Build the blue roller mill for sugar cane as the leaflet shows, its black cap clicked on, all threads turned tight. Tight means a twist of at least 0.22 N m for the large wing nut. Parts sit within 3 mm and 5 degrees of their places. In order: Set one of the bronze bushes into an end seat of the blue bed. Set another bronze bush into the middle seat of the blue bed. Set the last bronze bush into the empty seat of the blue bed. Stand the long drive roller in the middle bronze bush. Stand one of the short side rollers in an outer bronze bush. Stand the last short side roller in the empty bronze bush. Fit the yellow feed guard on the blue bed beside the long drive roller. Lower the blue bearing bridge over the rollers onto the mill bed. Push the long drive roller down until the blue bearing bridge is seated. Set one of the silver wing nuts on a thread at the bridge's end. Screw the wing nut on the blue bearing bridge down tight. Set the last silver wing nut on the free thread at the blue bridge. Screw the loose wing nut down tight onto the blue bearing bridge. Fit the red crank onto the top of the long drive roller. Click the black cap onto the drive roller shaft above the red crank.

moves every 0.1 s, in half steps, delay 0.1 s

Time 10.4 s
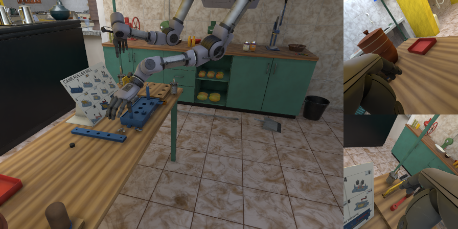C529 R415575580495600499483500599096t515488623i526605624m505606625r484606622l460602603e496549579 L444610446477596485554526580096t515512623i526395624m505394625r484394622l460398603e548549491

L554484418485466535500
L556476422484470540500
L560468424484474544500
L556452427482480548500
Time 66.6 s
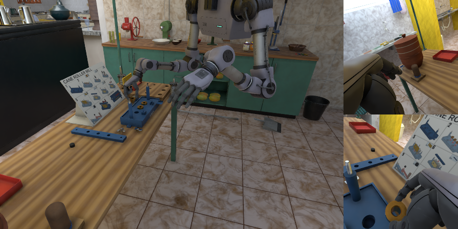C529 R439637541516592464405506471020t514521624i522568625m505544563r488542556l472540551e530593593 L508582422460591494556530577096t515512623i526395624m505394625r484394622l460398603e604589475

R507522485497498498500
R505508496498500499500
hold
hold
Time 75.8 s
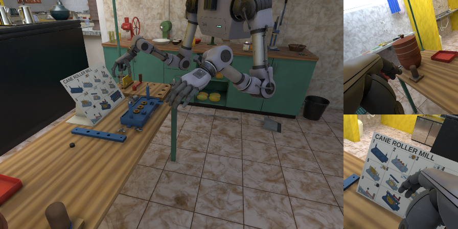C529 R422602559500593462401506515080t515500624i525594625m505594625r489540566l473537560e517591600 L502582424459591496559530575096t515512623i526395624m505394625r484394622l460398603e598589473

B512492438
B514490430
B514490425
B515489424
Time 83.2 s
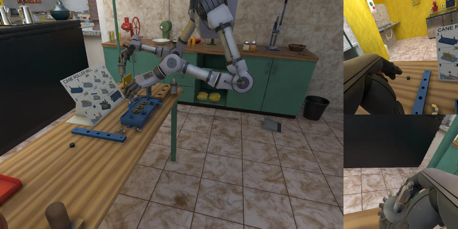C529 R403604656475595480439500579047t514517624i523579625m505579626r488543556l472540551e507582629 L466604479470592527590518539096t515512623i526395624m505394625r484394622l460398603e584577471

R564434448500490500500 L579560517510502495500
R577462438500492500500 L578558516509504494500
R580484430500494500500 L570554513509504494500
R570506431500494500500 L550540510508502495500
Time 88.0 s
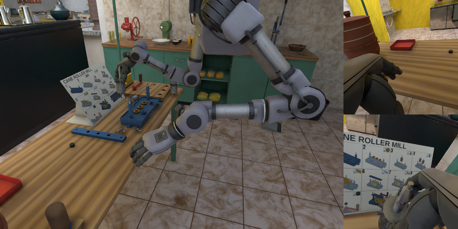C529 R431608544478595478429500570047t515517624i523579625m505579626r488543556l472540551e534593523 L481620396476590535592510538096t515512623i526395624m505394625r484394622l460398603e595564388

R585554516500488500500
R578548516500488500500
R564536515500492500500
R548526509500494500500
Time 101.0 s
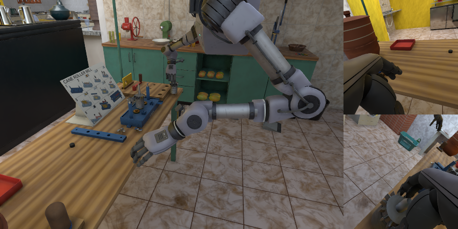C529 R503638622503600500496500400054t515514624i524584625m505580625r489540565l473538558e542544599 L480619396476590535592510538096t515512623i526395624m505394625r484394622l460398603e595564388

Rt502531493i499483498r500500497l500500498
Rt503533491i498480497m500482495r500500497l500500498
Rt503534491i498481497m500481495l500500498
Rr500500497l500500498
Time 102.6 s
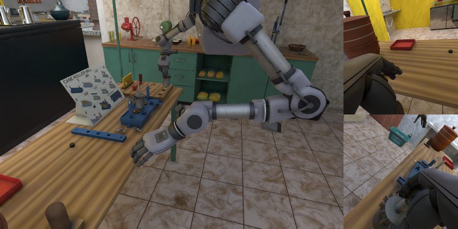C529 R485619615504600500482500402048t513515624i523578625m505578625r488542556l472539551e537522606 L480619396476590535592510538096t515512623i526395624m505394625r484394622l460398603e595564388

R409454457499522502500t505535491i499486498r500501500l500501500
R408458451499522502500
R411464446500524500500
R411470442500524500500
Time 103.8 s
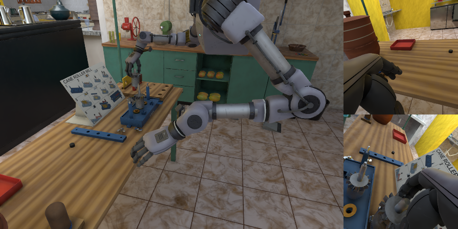C529 R436608574504600496429500430048t514515624i523578626m505578625r488543556l472540551e530558590 L480619396476590535592510538096t515512623i526395624m505394625r484394622l460398603e595565388

R458504409500538500500
R466508408500538500500
R479512402499536502500
R493514399499536502500
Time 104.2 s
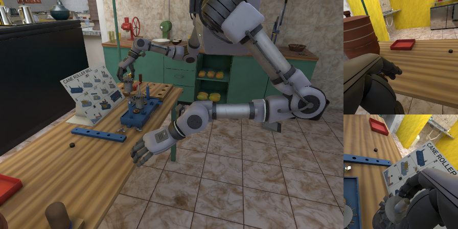C529 R429610554503600494413500451048t514515624i523578626m505578625r488543556l472540551e527578569 L480620396476591535592510538096t515512623i526395624m505394625r484394622l460398603e595565388

R516520404498536499500
R536526409498536499500
R557528425500532500500
R567526443500528500500
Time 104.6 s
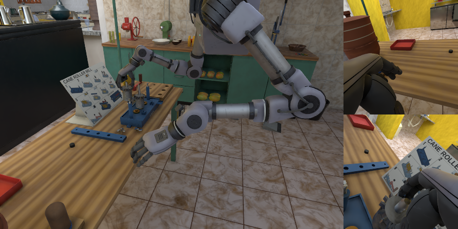C529 R435617536501600493403499475048t514515624i523578626m505578625r488543556l472540551e535591540 L480619396476591535592510538096t515512623i526395624m505394625r484394622l460398603e595565388

R561522463500522500500
R545514477500514500500
R521502490500506500500
hold
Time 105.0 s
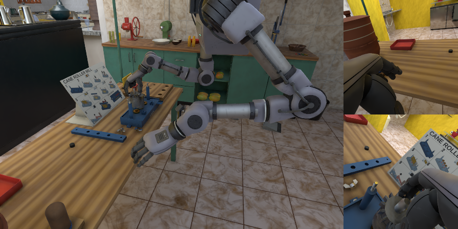C529 R445621530500600493401499486048t514515624i523578626m505578625r488543556l472540551e546592526 L481620396476590535592510538096t515512623i526395624m505394625r484394622l460398603e595564388

R497492501
hold
hold
hold
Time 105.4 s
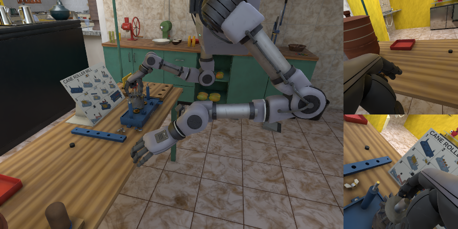C529 R445621529501600492401500486048t514515624i523578626m505578625r488543556l472540551e546592526 L481620396476590535592510538096t515512623i526395624m505394625r484394622l460398603e595564388

R498494503
R498498506498500499500
R499502509
R499502509497498501500
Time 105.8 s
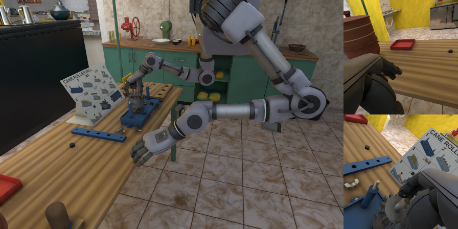C529 R445622530501600492401500486048t514515624i523578626m505578625r488543556l472540551e546592528 L481620396476590535592510538096t515512623i526395624m505394625r484394622l460398603e595564388

R499502509497498501500
R499502509
R500500507497500501500
R498496503
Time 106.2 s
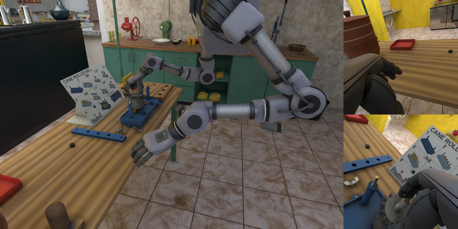C529 R445624532501599490401499485048t514515624i523578626m505578625r488543556l472540551e547591532 L480620396476590535592510538096t515512623i526395624m505394625r484394622l460398603e595564388

R499496502
R497500501
R499502502
R499504502
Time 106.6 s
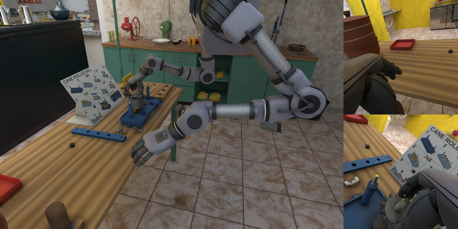C529 R445625532501599490401499485048t514515624i523578626m505578625r488543556l472540551e548591532 L481620396476590535592510538096t515512623i526395624m505394625r484394622l460398603e595564388

R499504502
R497504501
R497502501
R497502501
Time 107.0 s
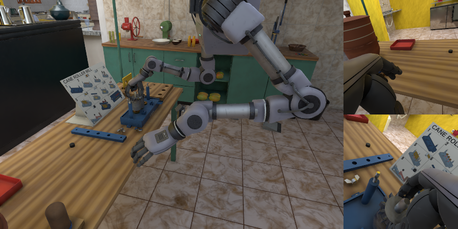C529 R445628532501599490401499485048t514515624i523578626m505578625r488543556l472540551e548591532 L481620396476590535592510538096t515512623i526395624m505394625r484394622l460398603e595564388

R499502502
R500504500
R499504502
R497504501
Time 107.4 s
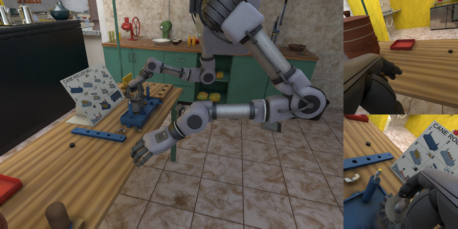C529 R445630532501599490401499485048t514515624i523578626m505578625r488543556l472540551e548591531 L480620396476590535592510538096t515512623i526395624m505394625r484394622l460398603e595564388

R499502502
R497502501500500500500
R500502500
hold
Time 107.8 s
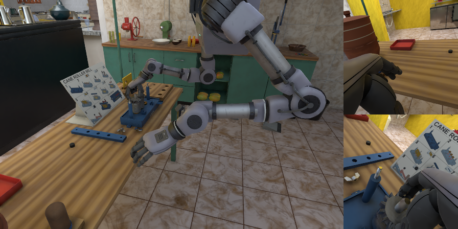C529 R445631532501599490401499485048t514515624i523578626m505578625r488543556l472540551e548591531 L480620396476590535592510538096t515512623i526395624m505394625r484394622l460398603e595564388

hold
hold
R500494500
hold
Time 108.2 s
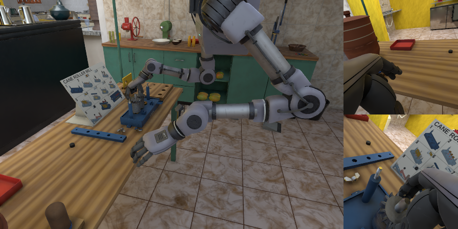C529 R445631532501599490401500485048t514516624i523579626m505578625r488543556l472540551e548591531 L480620396476590535592510538096t515512623i526395624m505394625r484394622l460398603e595564388

hold
hold
R500492500
hold
R499494502
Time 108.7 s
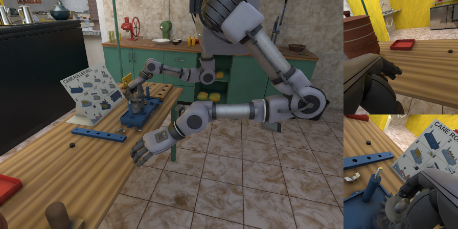C529 R445631532501599490401499485048t514516624i523578626m505578625r488543556l472540551e548591531 L480620396476590535592510538096t515512623i526395624m505394625r484394622l460398603e595564388

hold
Rm500481493
hold
hold
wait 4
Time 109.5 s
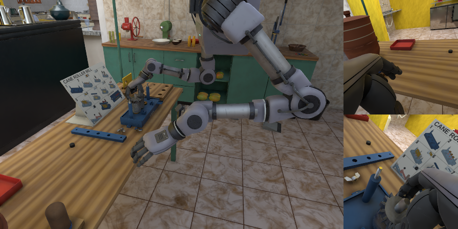C529 R445631532501599490401499485048t514515624i523578626m505578625r488543556l472540551e548591531 L480620396476590535592510538096t515512623i526395624m505394625r484394622l460398603e595564388

R500502500t502518497i500493499m500490498
R500506500t500501500i500499500m500499500
R503508499t500499500i500501500m500501500
hold
Rt500499500i500501500m500500499
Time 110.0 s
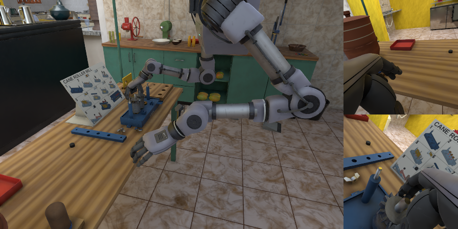C529 R445631532500599490401499485053t514513624i523580626m505581626r488543556l472540551e548591531 L480620396476590535592510538096t515512623i526395624m505394625r484394622l460398603e595564388

Ri500501500m500500499
Rt500495500i500505500m500503500
Rt500491500i501509500m500507500r500498504l500499504
Rt501488499i501513499m500511500r500497506l501497505
Rt501493500r500497507l501498506
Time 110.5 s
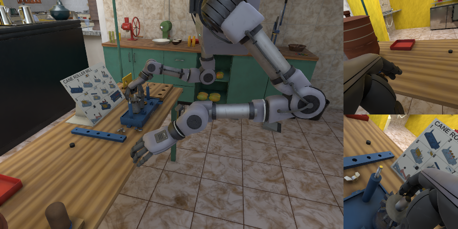C529 R445632532501599490401499485065t514507625i524587626m505586625r488542558l472540553e548591531 L480620396476590535592510538096t515512623i526395624m505394625r484394622l460398603e595564388

Rt501498500i500502500m500503500r500499506l500499504
Rt500502500i500497500m500498500r500500504l500500503
Ri500495500l500500502
Ri500497500m500498500r500500501
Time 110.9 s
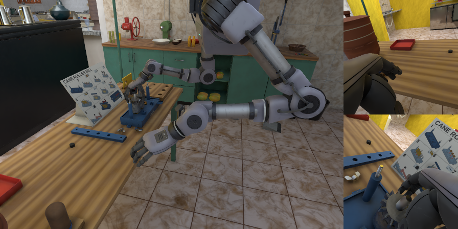C529 R445632532501599490401499485073t515503624i525591625m505591625r489540565l473538558e548591531 L480620396476590535592510538096t515512623i526395624m505394625r484394622l460398603e595564388

Rr500500501
Rm500499500
hold
R500498500
R500484500
R499458502
R497436505503502499500t500501500i500499500m500499500
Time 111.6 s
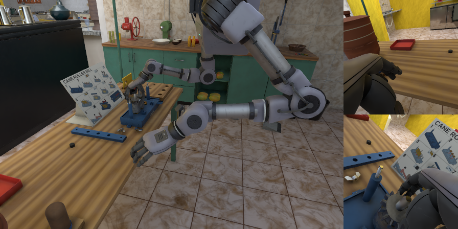C529 R445630532501599490401499485070t515504624i524589625m505589625r489540566l473538559e548591532 L480620396476590535592510538096t515512623i526395624m505394625r484394622l460398603e595564388

R490424512504504498500
R482418522508506495500
R469410535511510493500
R457410549515514491500
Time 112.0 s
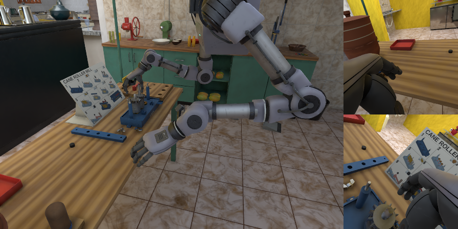C529 R443614535503600494401502489069t515505624i524588625m505589625r489540566l473538559e539592535 L480620396476590535592510538096t515512623i526395624m505394625r484394622l460398603e595564388

R448420560519516488500
R438444568523518486500
R430476574524520484500
R428508577522520483500
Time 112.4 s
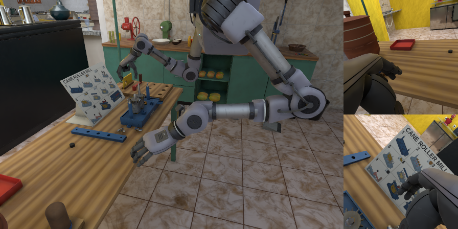C529 R432600548511599507401511502069t515505624i524588625m505589625r489540566l473538559e517589539 L480620396476590535592510538096t515512623i526395624m505394625r484394622l460398603e595564388

R435534580521518485500
R451560578519516488500
R475580569515512491500
R500594559511508493500
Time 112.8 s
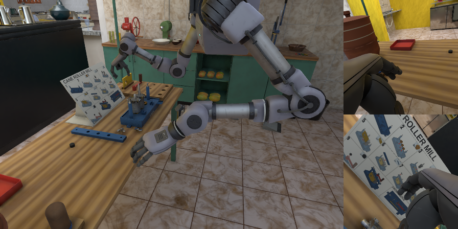C529 R420607565523596517403520516069t515505624i524588625m505589625r489540566l473538559e507585541 L480619396476590535592510538096t515512623i526395624m505394625r484394622l460398603e595564388

R524598548508504495500
R536602540506502499500
R542600534503502499500
R536582530
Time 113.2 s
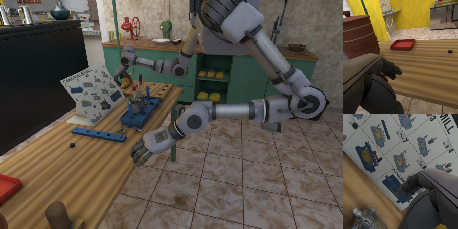C529 R425627575527594521405523521069t515505624i524588625m505589625r489540566l473538559e515587545 L480620396476590535592510538096t515512623i526395624m505394625r484394622l460398603e595564388

R527562522
R515536514502500501500
R508516505
hold
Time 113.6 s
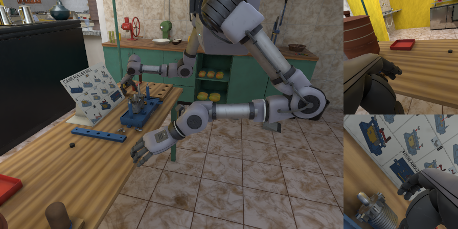C529 R430638579527594521405522521069t515505624i524588625m505589625r489540566l473538559e519587547 L480620396476590535592510538096t515512623i526395624m505394625r484394622l460398603e595564388

R500500500
hold
R498512499
R500534500
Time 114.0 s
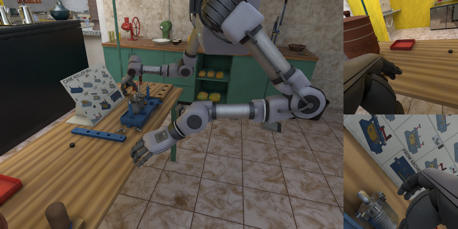C529 R430639579527594522405522522069t515505624i524588625m505589625r489540566l473538559e519587546 L480620396476590535592510538096t515512623i526395624m505394625r484394622l460398603e595564388

R500544500500502500500
R500542500
R498534499
R500530500
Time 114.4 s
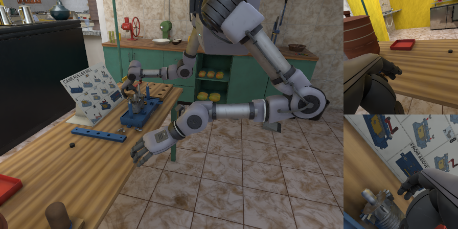C529 R430648579527594521405522522069t515505624i524588625m505589625r489540566l473538559e517588544 L480620396476590535592510538096t515512623i526395624m505394625r484394622l460398603e595564388

R497522501
R493514503
R486508503
R485502505
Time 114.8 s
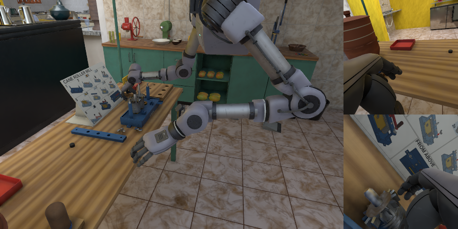C529 R428651579527594521405522522070t515504624i524588625m505589625r489540566l473538559e515587543 L480620396476590535592510538096t515512623i526395624m505394625r484394622l460398603e595564388

R485500505
R483500504t500503501
R486500503t500505501
Rt501506501
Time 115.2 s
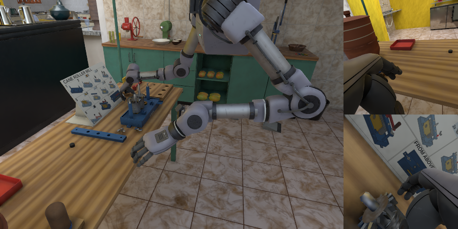C529 R425651580527594521405523522074t514500624i524588625m505589625r489540566l473538559e512586543 L480620396476590535592510538096t515512623i526395624m505394625r484394622l460398603e595564388

Rt501508501
R500502500t502509501
Rt502509500
Rt502510500
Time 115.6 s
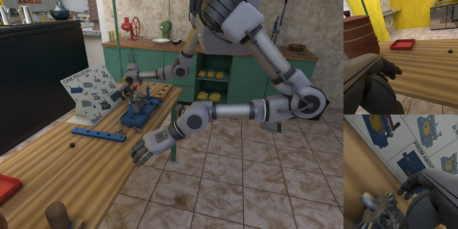C529 R425651580528594521405523522071t514503624i524588625m505589625r489540566l473538559e512586543 L480620396476590535592510538096t515512623i526395624m505394625r484394622l460398603e595564388

Rt502510500
hold
Rt502508501
Rt502508501
